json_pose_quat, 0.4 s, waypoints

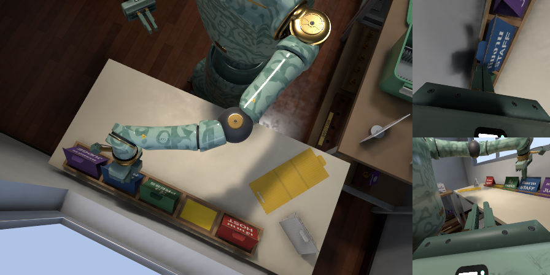R 310 -192 132, 26 97 -1, 96 -26 10, 12. L 717 128 110, 39 16 -91, -85 -33 -42, 0. Base. Camera 614 369 1062, -17 -16 -97, -70 71 0
{"right": {"position": [0.310, -0.192, 0.132], "rotation": [0.403, -0.541, -0.458, -0.579], "gripper": 0.012}, "left": {"position": [0.717, 0.128, 0.110], "rotation": [0.181, -0.806, 0.551, -0.117], "gripper": 0.000}, "base": [0.000, 0.000, 0.000]}

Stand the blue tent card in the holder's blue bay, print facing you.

{"right": {"position": [0.309, -0.192, 0.132]}, "left": {"position": [0.717, 0.127, 0.110], "rotation": [0.178, -0.804, 0.556, -0.113], "gripper": 0.016}}
